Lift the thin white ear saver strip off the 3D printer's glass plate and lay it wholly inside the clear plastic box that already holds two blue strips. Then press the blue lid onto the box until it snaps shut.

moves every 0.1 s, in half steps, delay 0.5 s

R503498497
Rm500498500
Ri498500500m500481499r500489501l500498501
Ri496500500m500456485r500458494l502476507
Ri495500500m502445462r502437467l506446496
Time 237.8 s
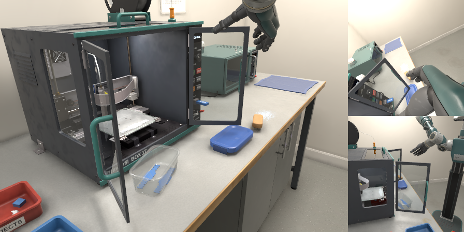C523 R538514405460556572592519536096t515488623i521606624m504606625r487607622l472604602e582446410

Rm502460457r503450448l507439468
Ri498500500m502483469l505462455
Rl501489465
Rm500499494l500500486
Ri500499500m500500496r500501495l500501494
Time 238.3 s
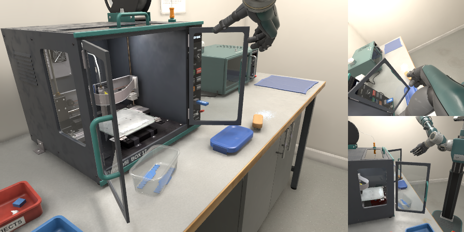C523 R538514405460556572592519535085t515488623i518605624m504571617r487576620l473588608e582445410

R505500505499502502500t500506501i500494501
R512504514495508503500t500511501i500489501
R525508535487516507500t500512501i500486498
R536510555482526511500t500511499i500486492
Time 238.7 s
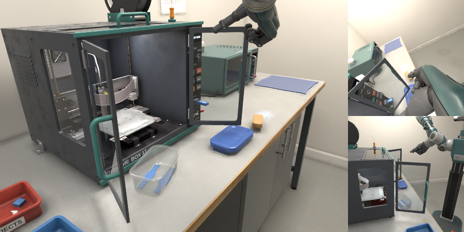C523 R538514405460556572592519535071t515488623i515605624m506544578r490539571l478538564e582445410

R548518571473534517500t500511493i500487484
R553528576465540519500t500512485i500490485e587526586
R552542563458542522500t501510484i500497492e594522574
R545552543453542526500t500504491i500498497e592542574
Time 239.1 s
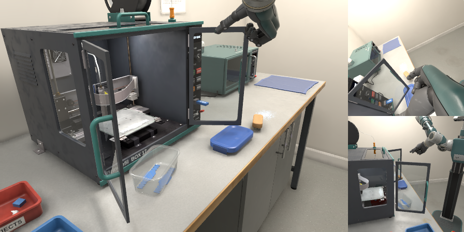C523 R539515407462558572592521532058t515496624i516596625m506544575r490540566l479539560e583446411

R532562515447540529500t499501498
R519570495443538530500t500504500i501495498m500500498r500500499l500501499
R505568476442538531500t500502498i500499500m500500499
R494562458440538533500t500504499i500497500e556624563
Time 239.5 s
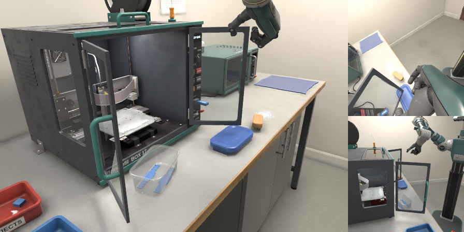C523 R549520422472568568594535503034t516512614i516578609m506544575r490540566l479539560e596451427

R481552445442538533500t500500498i499502501m500500501l501500500e550604544
R471542433442538531500r500500501e541568525
R460532429441538529500i500502500
R454520427441540529500
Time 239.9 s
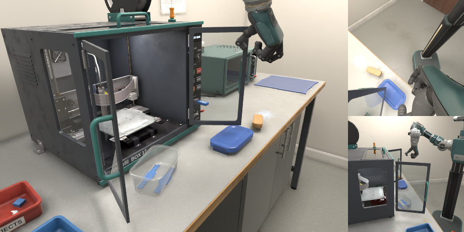C523 R554533423473584546581546463028t516516609i516575607m506544574r490540566l478539559e612464443

R446508431441542529500
R443498434443544526500
R438488439442546524500
R435482442441546520500
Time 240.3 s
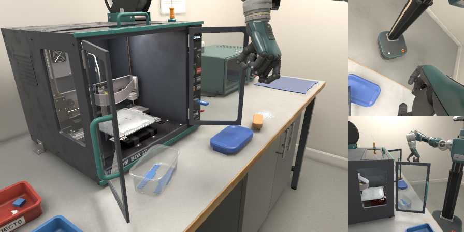C523 R550544411463591519556538426028t516517607i516577608m506544574r490540566l479539559e622484452

R430476449443548518500
R430472455442550514500
R429470464443550512500
R431470471444552507500
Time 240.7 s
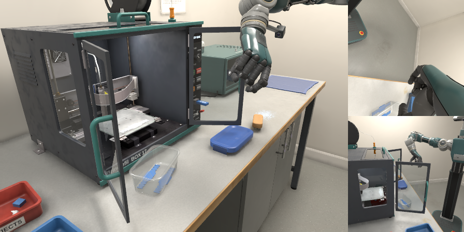C523 R538545396449586496526510404028t516517606i516577607m506544574r490540566l479539559e626487453

R431474480445554503500
R433478487446556499500
R435484495448556496500
R437490503451558493500
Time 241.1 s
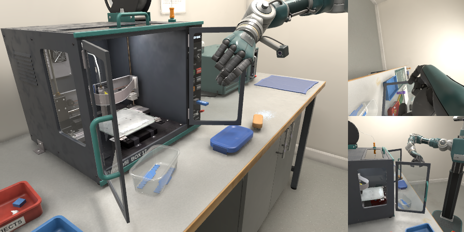C523 R523540386437576482493472404028t516517606i516577607m506544574r490540566l479539559e624492454

R445500509454560488500
R452512516457562484500
R464526521460564481500
R476538526464564478500
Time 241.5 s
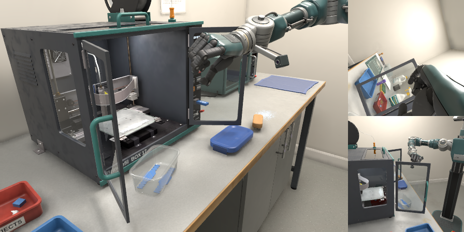C523 R510536383430568480461440430028t516517606i516577607m506544574r490540566l479539559e620500454

R492548529469566475500
R507554529476568471500
R524556529484568469500
R539556532492568465500e452544470
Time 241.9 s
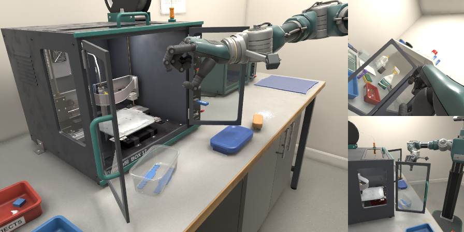C523 R499537385430570487434429473028t516517606i516577607m506544574r490540566l479539559e612511453

R542550537498564467500e456536472
R533542543503556470500e463528476
R507534554505542476500
R474526564504526485500
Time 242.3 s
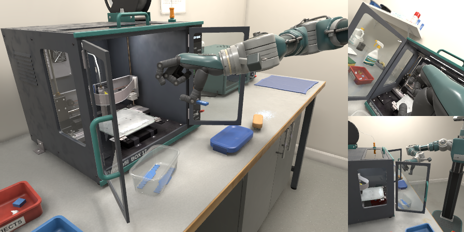C523 R498548391441581501421443520028t516517606i516577607m506544574r490540566l479539559e603522448

R445520569504514491500
R425514574
R420510571
R425510563
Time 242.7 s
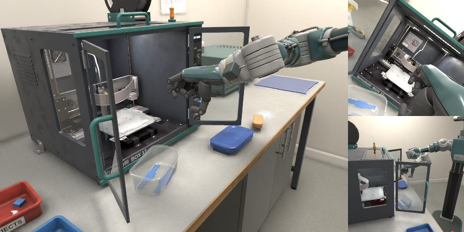C523 R505558399464591519425459553028t516517606i516577607m506544574r490540566l479539559e594530442

R442508549
R460504532
R481500517
hold
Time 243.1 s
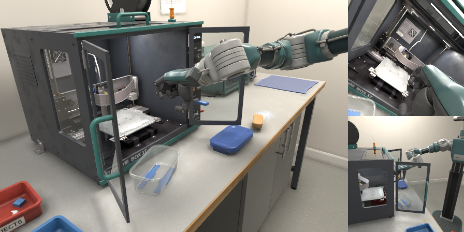C523 R493562413472593524428463559028t516517606i516577607m506544574r490540566l479539559e590531440

hold
hold
hold
hold
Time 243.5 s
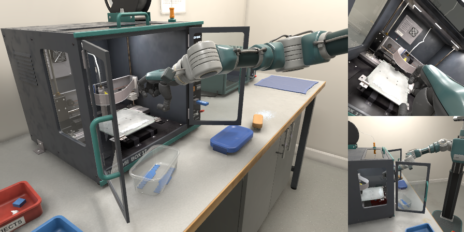C523 R482564422472593524428463559028t516517606i516577607m506544574r490540566l479539559e587532438

hold
R503496497
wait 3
R493504498497500497500t500503500i500497500
R485514496494500493500t501505500i501495500
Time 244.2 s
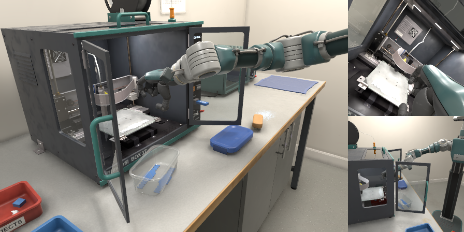C523 R482564423471593524428462558028t516517606i516577607m506544574r490540566l479539559e587532438

R466528494489500488500i500495500
R451540493485500481500t501503500i501495500e452506462
R439550494480500476500t500502500i500495501
R435556495477500475500
R444558497480500476500t500501500
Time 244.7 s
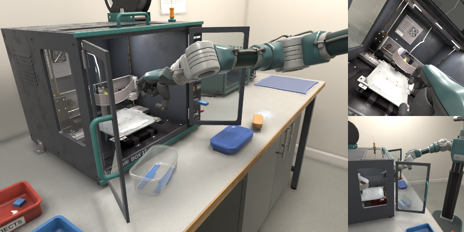C523 R481564423472593523428464559026t516518606i516575607m506544574r490540566l479539559e587532437

R455552503483500479500i500498499
R472542505488500486500t500504499i501495498m500500498r500500498l500500499
R487532505492500494500t500501500i500500499m501500500r500500499l500500501
R497524503497500497500t501501500i500502500m500500501l500500501
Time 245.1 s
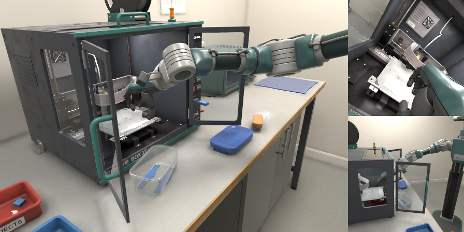C523 R471574421486598512424482562018t517523607i517569608m506544574r490540566l479539559e578534430

R500518502m500500501r500500501
R501510498
R501512498t500500501
R502512500t500500501i499501502
